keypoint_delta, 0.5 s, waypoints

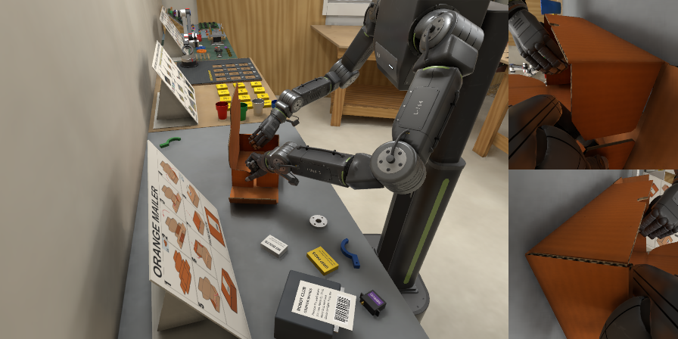R 4 628 1083, -68 72 17, -18 6 -98, 26, tips 13 20 104, 18 58 105, 4 58 105, -11 59 102, -23 60 92. L -23 622 857, -69 73 1, -2 -1 -100, 0, tips 12 -34 103, 14 -43 105, 5 -38 53, -9 -36 47, -18 -35 43. Base. Camera 1463, 0 57 82, 100 1 0

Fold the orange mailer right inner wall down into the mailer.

R518460498503500513499501489t500494500i500505500m500505500r500506500l500505500 L500503500500500496500500505t504475487i506524486m500500500r500500500l500500500 B500500500
